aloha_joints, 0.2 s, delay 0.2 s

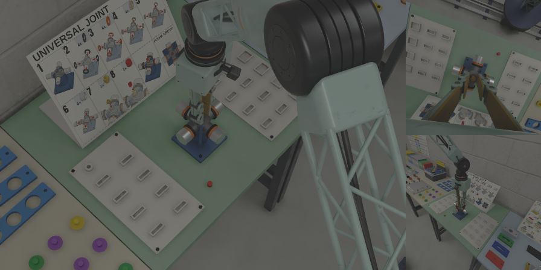R joints 25 48 90 0 42 -36, 810 -360 141, 0 0 -100, -20 98 0, 24. Torso joints 166. Base. Camera 293 255 1359, 33 -40 -86, -74 -68 3
[0.434, 0.830, 1.578, 0.007, 0.731, -0.636, 0.14, 0.166, 0.000, 0.000, 0.000]

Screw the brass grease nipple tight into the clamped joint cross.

[0.432, 0.830, 1.581, 0.001, 0.725, -1.288, 0.14, 0.166, 0.000, 0.000, 0.000]
